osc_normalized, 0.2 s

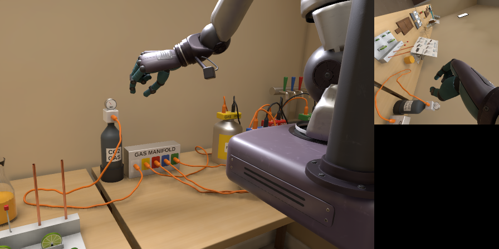R 492 185 1147, 59 20 -78, 2 97 26, 11, tips 15 28 124, 15 65 125, 6 43 74, -10 41 66, -21 39 60. Base. Camera -215 463 1253, 83 -50 -25, -51 -86 4

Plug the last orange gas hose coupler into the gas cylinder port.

[0.002, 0.002, -0.001, 0.000, 0.000, 0.000, 0.77, 0.000, 0.000, 0.000, 0.000, 0.000, 0.000, 0.000, 0.000, 0.000, 0.000, 0.000, 0.000, 0.000, 0.000, 0.000, -0.331, -0.006, 0.000]
